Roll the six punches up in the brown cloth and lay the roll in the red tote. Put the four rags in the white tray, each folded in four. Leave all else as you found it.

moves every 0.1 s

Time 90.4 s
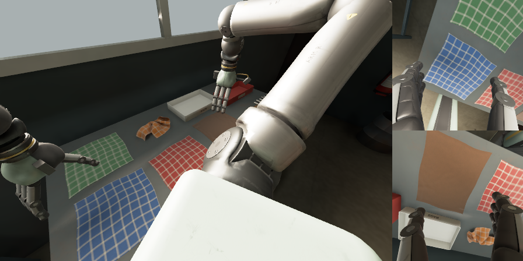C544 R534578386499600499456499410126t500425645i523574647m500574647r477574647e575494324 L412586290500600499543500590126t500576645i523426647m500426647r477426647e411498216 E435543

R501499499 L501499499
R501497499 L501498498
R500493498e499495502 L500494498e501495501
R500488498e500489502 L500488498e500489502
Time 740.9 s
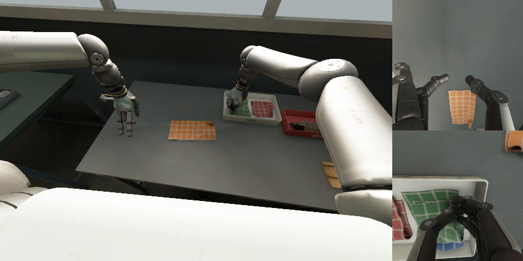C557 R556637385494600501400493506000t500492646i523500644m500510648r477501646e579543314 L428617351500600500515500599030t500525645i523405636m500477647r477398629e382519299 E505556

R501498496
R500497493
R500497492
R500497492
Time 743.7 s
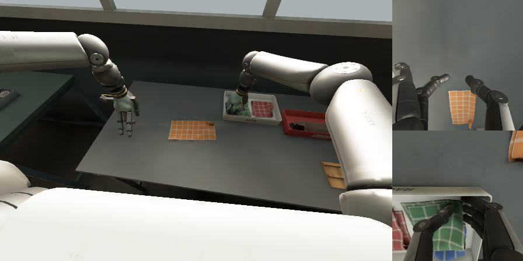C557 R556641380493600501400493506018t500482645i523517647m500518646r477517647e586544313 L428617351500600500515500599030t500525645i523405636m500477647r477398629e382519299 E505556

hold
hold
hold
R500498499
hold
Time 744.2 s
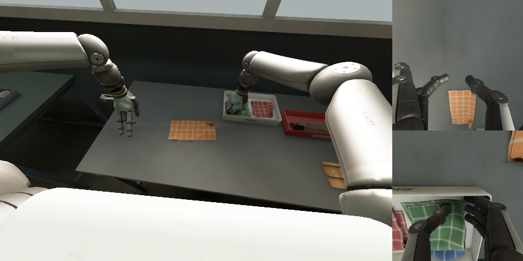C557 R556640380493600501400493506026t500477645i523521647m500521647r477521647e586544313 L428617351500600500515500599030t500525645i523405636m500477647r477398629e382519299 E505556

R501498499
hold
R501498498
hold
R501498499
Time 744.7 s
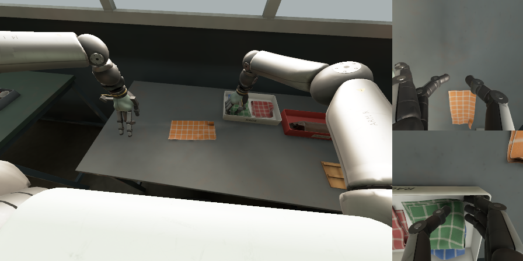C557 R556640380493600501400493506026t500477645i523521647m500521647r477521647e586544313 L428617351500600500515500599030t500525645i523405636m500477647r477398629e382519299 E505556

hold
hold
R500499498
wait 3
R501495499
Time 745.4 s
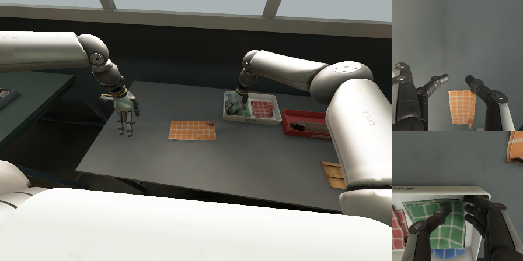C557 R556640380493600501400493506026t500477645i523521647m500521647r477521647e586544313 L428617351500600500515500599030t500525645i523405636m500477647r477398629e382519299 E505556

R501490499
R500488499
R500488499
R499489499
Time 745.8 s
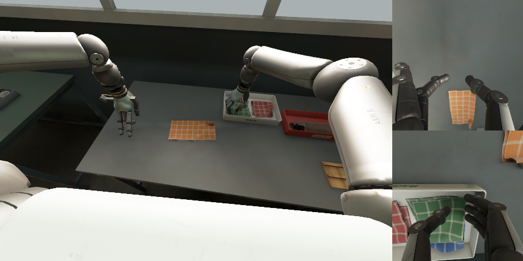C557 R556636380493600501400493506026t500477645i523521647m500521647r477521647e586541312 L428617351500600500515500599030t500525645i523405636m500477647r477398629e382519299 E505556

R499488499
R496483497
R491479495
R479483489500500499500e496486500
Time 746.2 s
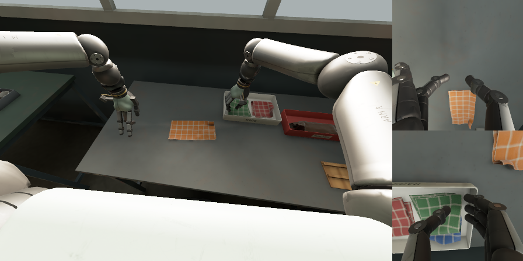C557 R554629380493600501400493506026t500477645i523521647m500521647r477521647e586538312 L428617351500600500515500599030t500525645i523405636m500477647r477398629e382519299 E505556

R467490483e491484501
R460497479500500499500e486491503
R458501479500500499500
R457503477500499499500
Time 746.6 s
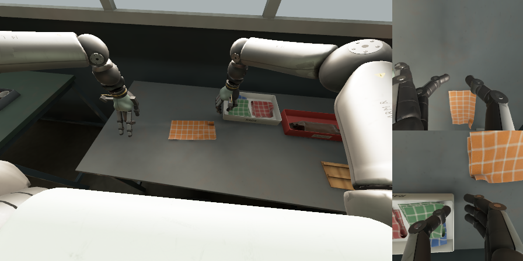C557 R541627373495600501400495506026t500477645i523521647m500521647r477521647e582533313 L428617351500600500515500599030t500525645i523405636m500477647r477398629e382519299 E505556

R457502478500499499500
R458502478499500498500e472496505
R458502478e470492504
R457501478500499499500
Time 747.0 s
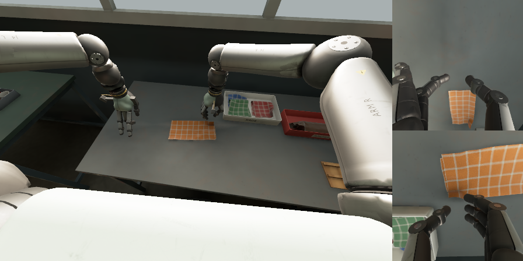C557 R519628363498600500400498505026t500477645i523521647m500521647r477521647e572532315 L428617351500600500515500599030t500525645i523405636m500477647r477398629e382519299 E505556

R458502479500499499500
R462502481500500499500
R467502482500500499500
R475501486e476499500
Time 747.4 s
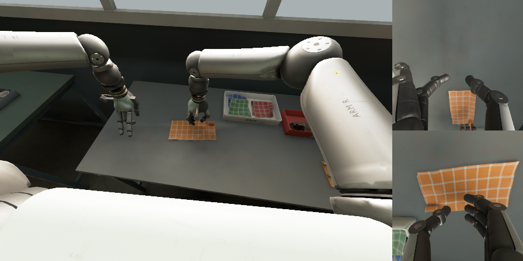C557 R502630356500600500400500505026t500477645i523521647m500521647r477521647e561533316 L429617351500600500515500599030t500525645i523405636m500477647r477398629e382519299 E505556

R483500490e481491498
R492499494e489495499
Re496501500
hold
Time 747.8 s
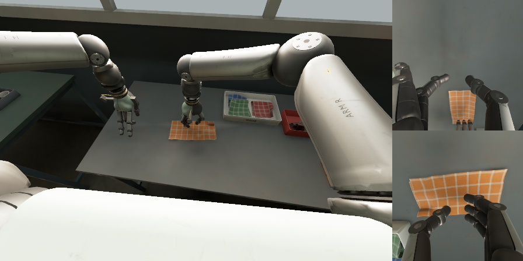C557 R497630353500600500400500504026t500477645i523521647m500521647r477521647e557531316 L429617351500600500515500599030t500525645i523405636m500477647r477398629e382519300 E505556

hold
hold
hold
R501504499t500497500i500503500m500503500r500503500
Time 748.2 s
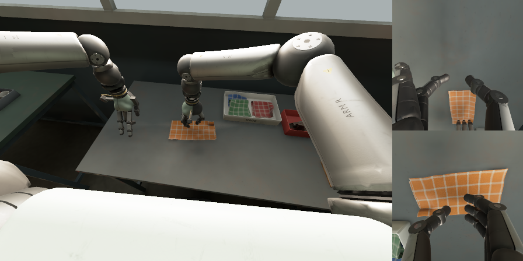C557 R497630353500600500400500504026t500477645i523521647m500521647r477521647e557531316 L429617351500600500515500599030t500525645i523405636m500477647r477398629e382519299 E505556

R502509499t500493500i500507500m500507500r500507500
R502512499t500491500i500509500m500508500r500509500
R501512499500501500500t500493500
R501512498
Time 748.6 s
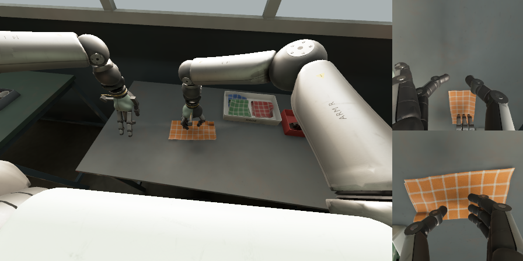C557 R498635353500600500400500505041t500470645i523529647m500529647r477529647e556534316 L429617351500600500515500599030t500525645i523405636m500477647r477398629e382519299 E505556

R502512498
R502511499m500501500
R501509499500501500500
R501505499
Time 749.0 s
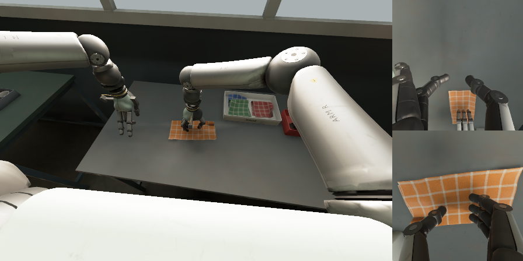C557 R498640353500600500400500506043t500468645i523530647m500530647r477530647e555538316 L429617351500600500515500599030t500525645i523405636m500477647r477398629e382519299 E505556

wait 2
R501499498
R501500498
R501504499
R501507499
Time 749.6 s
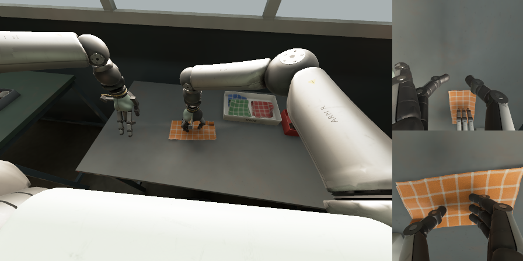C557 R498641353500600500400500506044t500468645i523530647m500530647r477530647e555539317 L429617351500600500515500599030t500525645i523405636m500477647r477398629e382519300 E505556

R501508499
R501507499
R501504499
hold
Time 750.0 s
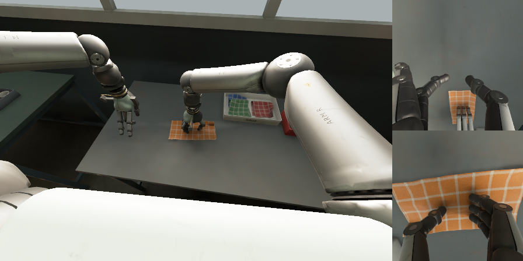C557 R498644353500600500400500506044t500468645i523530647m500530647r477530647e555541317 L429617351500600500515500599030t500525645i523405636m500477647r477398629e382519299 E505556

hold
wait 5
R501501499
R501503499
R501504499
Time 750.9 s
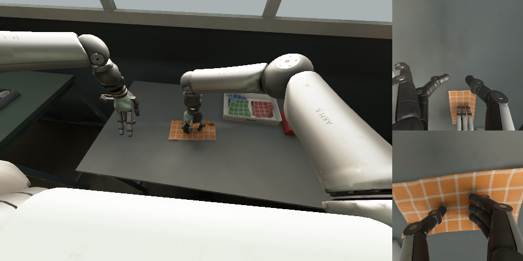C557 R498645354500600500400500506043t500468645i523530647m500530647r477530647e555541317 L429617351500600500515500599030t500525645i523405636m500477647r477398629e382519299 E505556

R501504499
R502504499
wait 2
R502503499
hold
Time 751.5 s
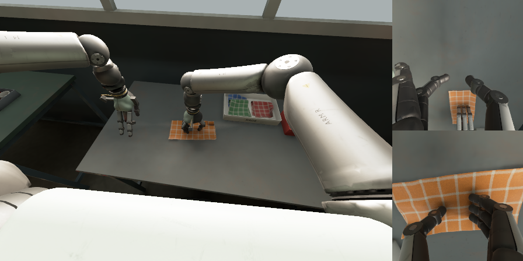C557 R498645354500600500400500506043t500468645i523530647m500530646r477530647e555542317 L429617351500600500515500599030t500525645i523405636m500477647r477398629e382519300 E505556

hold
Rt500504500i500497500m500497500r500496500
Rt500505500i500495500m500495500r500495500
R501502498r500495500
R501502498t500505500i500495500m500495500r500495500
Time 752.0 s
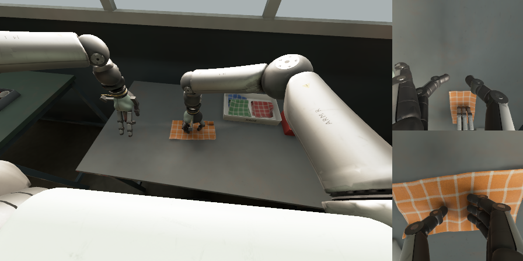C557 R498645354500600500400500506036t500472645i523526646m500525646r477526647e555542317 L429617351500600500515500599030t500525645i523405636m500477647r477398629e382519300 E505556

Rt500505500i500495500m500495500r500495500
Rt500505500i500495500r500495500
Rt500505500i500496500m500496500r500495500
R502503498t500505500i500496500m500496500r500495500
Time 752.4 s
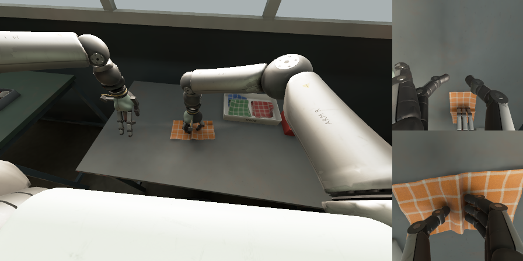C557 R498645354500600500400500506026t500477645i523521646m500521646r477520646e555542317 L429617351500600500515500599030t500525645i523405636m500477647r477398629e382519300 E505556

Rt500505500i500496500m500496500r500495500
Rt500505500i500496500m500496500r500495500
R501502498t500504500i500496500m500496500r500495500
Rt500504500i500496500m500496500r500495500
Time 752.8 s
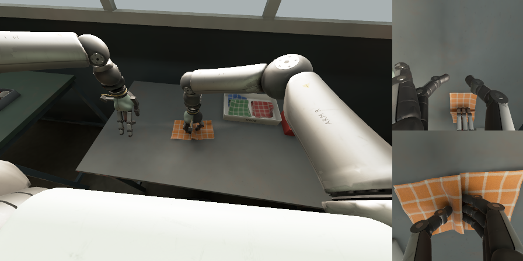C557 R498645354500600500400500506017t500481645i523517646m500516646r477515646e555542317 L429617351500600500515500599030t500525645i523405636m500477647r477398629e382519300 E505556

R501503498t500504500i500496500m500496500r500495500
Rt500504500i500496500m500496500r500495500
Rt500504500i500496500m500496500r500496500
Rt500504500m500496500r500495500
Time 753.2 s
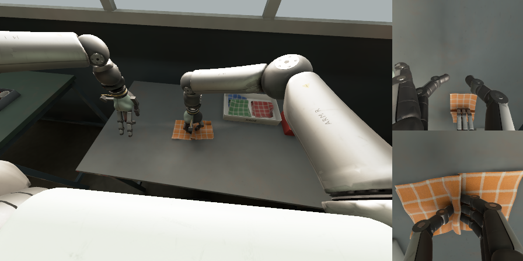C557 R498645354500600500400500506011t500484645i523513646m500513646r477510646e555542317 L429617351500600500515500599030t500525645i523405636m500477647r477398629e382519300 E505556

R501502498t500499500i500496500m500496500r500495500
Rm500495500r500495500
Ri500496501m500495500r500495500
R502503498i500496500m500494500r500495500
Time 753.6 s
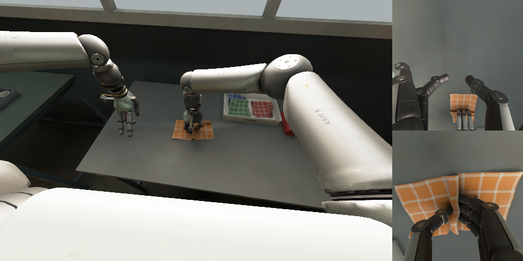C557 R498645354500600500400500506011t500482645i523510646m500511647r477506647e555542317 L429617351500600500515500599030t500525645i523405636m500477647r477398629e382519300 E505556

Ri500495500m500494500r500494500
Ri500495500m500494500
R503503498t500501500i500495500m500499499
Ri500495500
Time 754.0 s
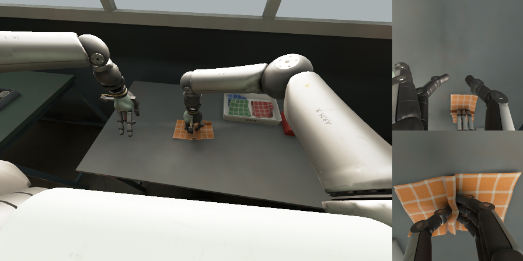C557 R498645354500600500400500506010t500480645i523505647m500508647r477502647e555542317 L429617351500600500515500599030t500525645i523405636m500477647r477398629e382519300 E505556

Ri500499499m500497499
R502502498t500506498i500498499m500494499r500497498
Rt500509497i500497498m500492498r500495498
R502503498t500511496i500496498m500492497r500494497
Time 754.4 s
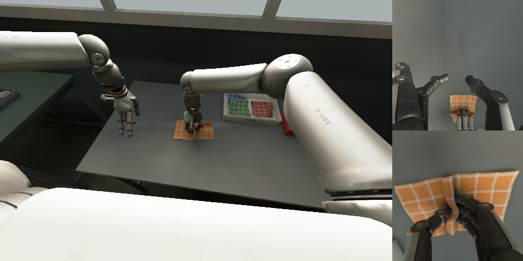C557 R498645354500600500400500506009t500481645i523503646m500508647r477500646e555542317 L429617351500600500515500599030t500525645i523405636m500477647r477398629e382519300 E505556

hold
hold
hold
hold
hold
hold
R502503498
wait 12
R502502498
hold
hold
R502498498
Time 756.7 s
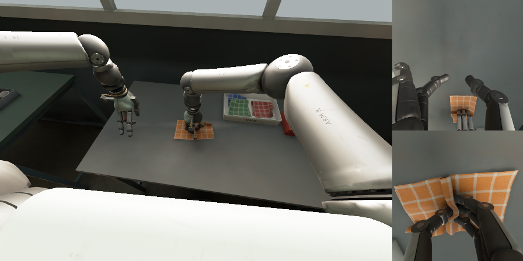C557 R498645354500600500400500506008t500483644i523502645m500508647r477497645e555542317 L429617351500600500515500599030t500525645i523405636m500477647r477398629e382519300 E505556

R502493498
R501490499
R500488499
R500488498m500494498
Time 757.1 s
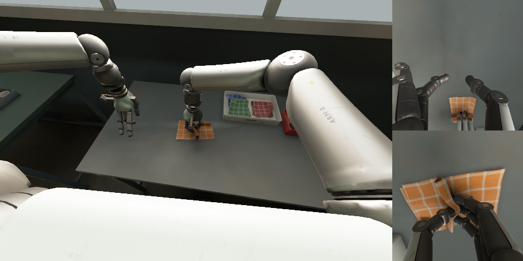C557 R498641354500600500400500506002t500486643i523502645m500506646r477497645e556540317 L429617351500600500515500599030t500525645i523405636m500477647r477398629e382519299 E505556

R501488498
R501486499
R501483499
R501478499i500497499
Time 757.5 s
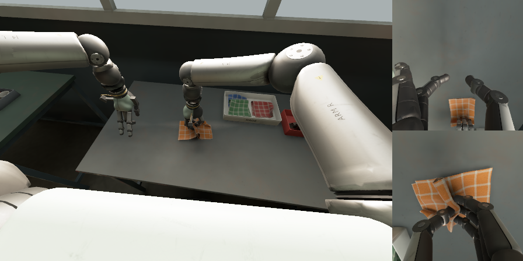C557 R498635353500600500400500506002t500486643i523502645m500506647r477496645e557536316 L429617351500600500515500599030t500525645i523405636m500477647r477398629e382519299 E505556

R501475499
R501473499t500506498
R501473498e498477496
R501472498e496474495
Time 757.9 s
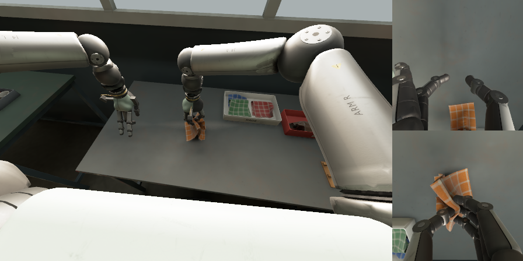C557 R498623353500600500400500506002t500486643i523501645m500506647r477496645e558528315 L429617351500600500515500599030t500525645i523405636m500477647r477398629e382518299 E505556

R500472499e497478495
R500473499e497484496
R501473499e497480494
R502477499e496479493
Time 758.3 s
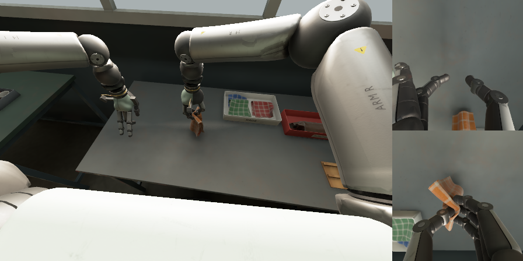C557 R498612354500600500400500506002t500486643i523501645m500506647r477496645e557519313 L429617351500600500515500599030t500525645i523405636m500477647r477398629e382519299 E505556

R501481499
R501490498
R501496499
hold
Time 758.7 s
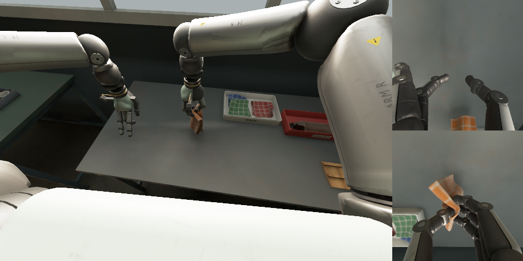C557 R498609354500600500400500506002t500486643i523501645m500506647r477496645e557514312 L429617351500600500515500599030t500525645i523405636m500477647r477398629e382519300 E505556

hold
hold
R501499498
hold
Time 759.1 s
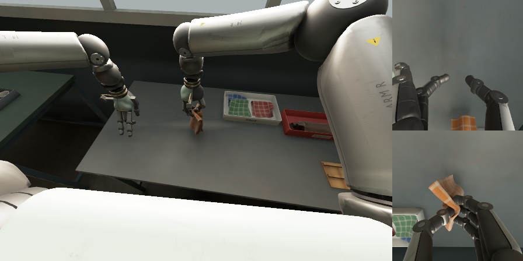C557 R498609353500600500400500506002t500486643i523501645m500506647r477496645e557515312 L429617351500600500515500599030t500525645i523405636m500477647r477398629e382519299 E505556

hold
hold
hold
hold
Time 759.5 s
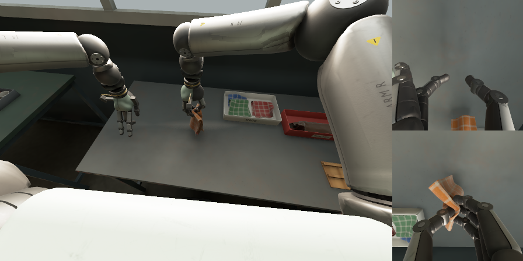C557 R498609353500600500400500506002t500486643i523501645m500506647r477496645e557514312 L429617351500600500515500599030t500525645i523405636m500477647r477398629e382519299 E505556

hold
hold
hold
hold
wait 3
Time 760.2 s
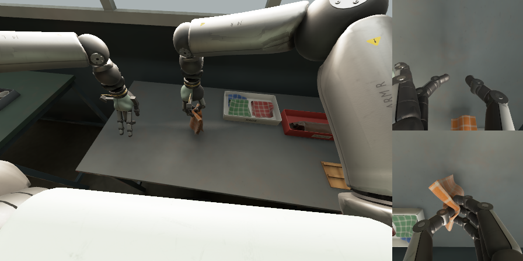C557 R498609354500600500400500506002t500486643i523501645m500506647r477496645e557514312 L429617351500600500515500599030t500525645i523405636m500477647r477398629e382519299 E505556

R510499497501496500500
R519499495501491500500
R528498494501487500500
R533498493501484499500
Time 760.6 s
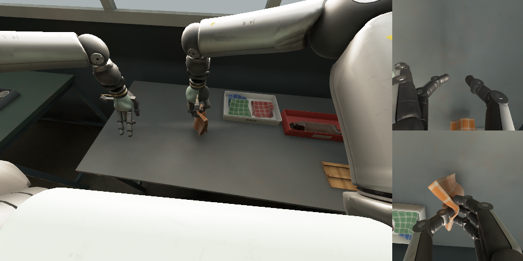C557 R505608352500600501400500494002t500486643i523501645m500506647r477496645e564513311 L429617351500600500515500599030t500525645i523405636m500477647r477398629e382519299 E505556

R535498493501483499500
R535498493501483499500e528490492
R536498493501483499500e528489491
R536498493501483499500e528491490
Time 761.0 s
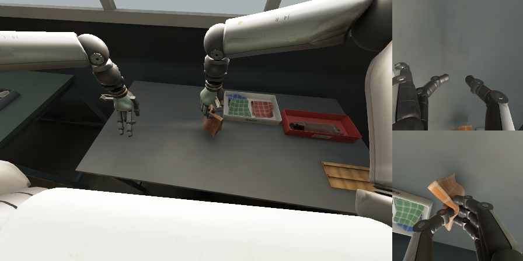C557 R520608349501600503405502469002t500486643i523501645m500506647r477496645e577508307 L429617351500600500515500599030t500525645i523405636m500477647r477398629e382519299 E505556

R536498493501483499500e528493490
R536498492501483499500e528494488
R537498493501483499500e528494487
R537499494501483499500e527495486
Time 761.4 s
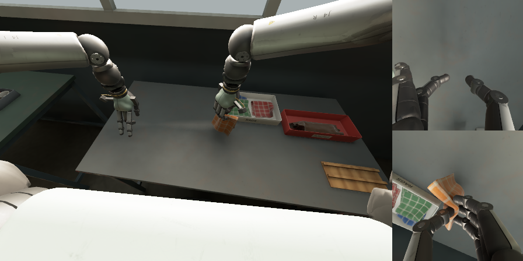C557 R533607347501600505414503449002t500486643i523501645m500506647r477496645e589505302 L428617351500600500515500599030t500525645i523405636m500477647r477398629e382519299 E505556

R540498495501483499500e527495485
R541498495501484498500
R540498495502485498500
R539499496502484498500e531508485
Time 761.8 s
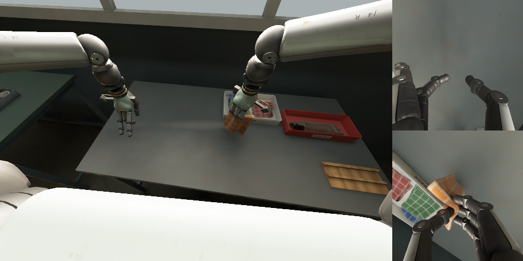C557 R552607345502600507431506428002t500486643i523501645m500506647r477496645e601503294 L428617351500600500515500599030t500525645i523405636m500477647r477398629e382519299 E505556

R540499496502484498500e532513485
R540499496501485498500e531514484
R540498497501485497500e529510482
R540498497502484497500e524506481
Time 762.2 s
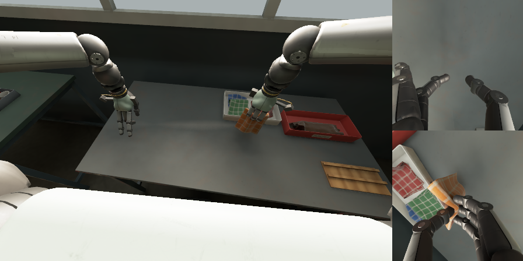C557 R569607344502600510450509414002t500486643i523501645m500506647r477496645e615508286 L428617351500600500515500599030t500525645i523405636m500477647r477398629e382519299 E505556

R540498497502484498500e524506479
R539498497502484498500e525513479
R539498502503486497500
R538498508503488497500
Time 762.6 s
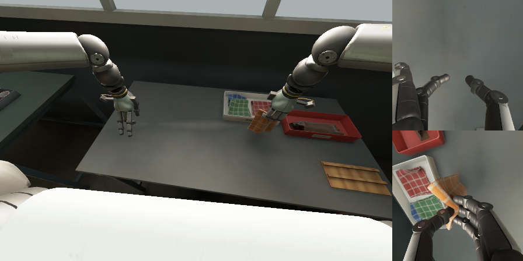C557 R586606344502599514472514405002t500486643i523501645m500506647r477496644e626513276 L428617351500600500515500599030t500525645i523405636m500477647r477398629e382519300 E505556

R533497516503490498500
R528497521504492498500
R520497519504495498500e504510501
R514497512503497498500e503510502
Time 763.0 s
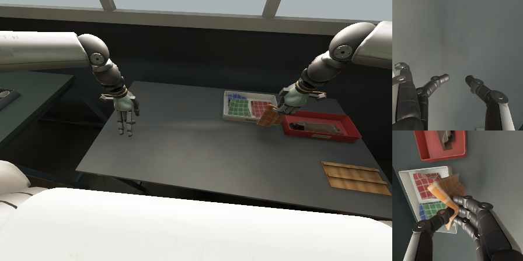C557 R597605351503598519483519403002t500486643i523501645m500506647r477496644e628515274 L428617351500600500515500599030t500525645i523405636m500477647r477398629e382519300 E505556

R507498506
hold
hold
hold
